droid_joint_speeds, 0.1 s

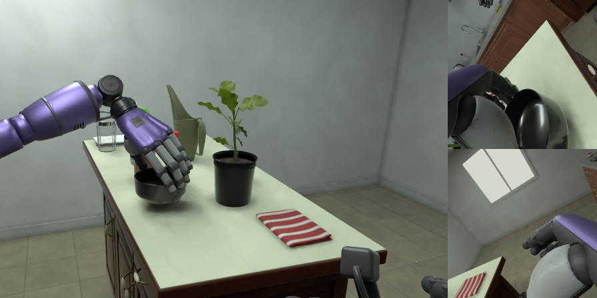R joints 40 26 -30 142 30 -77 103, 637 -22 242, 21 91 -37, 97 -22 0, 168, tips 26 -19 216, 37 182 218, 7 183 219, -22 184 213, -49 181 180. L joints -11 76 39 84 113 -88 -91, 595 860 99, 38 5 -92, -26 96 -5, 168, tips 27 18 216, 37 -184 217, 7 -182 219, -22 -178 212, -49 -177 182. Torso joints 409. Camera 286 -315 555, 40 87 -28, 91 -41 4

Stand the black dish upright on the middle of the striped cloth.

[0.00, 0.00, 0.00, 0.00, 0.00, 0.00, 0.00, 0.00, 0.000, 0.000, 0.000, 0.000, 0.000, 0.000, 0.000, 0.000, 0.000, 0.000, 0.000, 0.000, 0.000, 0.000, 0.000, 0.00, 0.00, 0.00, 0.00, 0.00, 0.00, 0.00, 0.05, 0.000, 0.000, 0.000, 0.000, 0.000, 0.000, 0.000, 0.000, 0.000, 0.000, 0.000, 0.000, 0.000, 0.000, 0.000, 0.000]
